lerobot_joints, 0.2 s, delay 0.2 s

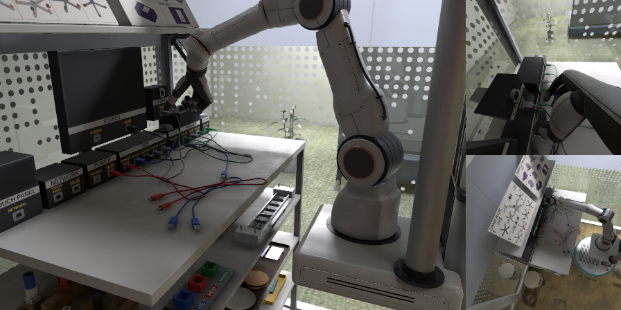R joints 17 17 91 -40 47 100, 740 -257 159, 62 15 -77, -11 -95 -28, 12, tips 24 44 155, 24 93 156, 9 61 100, -14 59 86, -31 57 78. Torso joints 442. Base. Camera 2 884 415, 39 -87 -30, -91 -41 -1
{"j1.pos": 17.5, "j2.pos": 17.2, "j3.pos": 91.0, "j4.pos": -40.0, "j5.pos": 47.3, "j6.pos": 100.1, "grip.pos": 9, "thumb_x.pos": 23.6, "thumb_y.pos": 43.8, "thumb_z.pos": 154.7, "index_x.pos": 24.5, "index_y.pos": 93.4, "index_z.pos": 156.3, "middle_x.pos": 9.0, "middle_y.pos": 61.3, "middle_z.pos": 100.0, "ring_x.pos": -14.5, "ring_y.pos": 58.9, "ring_z.pos": 86.5, "little_x.pos": -30.8, "little_y.pos": 56.8, "little_z.pos": 78.0, "t1.pos": 442.0, "forward.pos": 0.0, "left.pos": 0.0, "turn_left.pos": 0.0}

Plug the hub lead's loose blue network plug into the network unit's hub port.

{"j1.pos": 20.2, "j2.pos": 10.7, "j3.pos": 96.5, "j4.pos": -30.6, "j5.pos": 45.1, "j6.pos": 81.7, "grip.pos": 10, "thumb_x.pos": 23.6, "thumb_y.pos": 41.3, "thumb_z.pos": 154.9, "index_x.pos": 24.6, "index_y.pos": 92.2, "index_z.pos": 156.5, "middle_x.pos": 9.1, "middle_y.pos": 62.0, "middle_z.pos": 105.5, "ring_x.pos": -14.3, "ring_y.pos": 56.8, "ring_z.pos": 92.7, "little_x.pos": -29.7, "little_y.pos": 54.6, "little_z.pos": 82.2, "t1.pos": 442.0, "forward.pos": -0.1, "left.pos": 0.0, "turn_left.pos": 0.0}
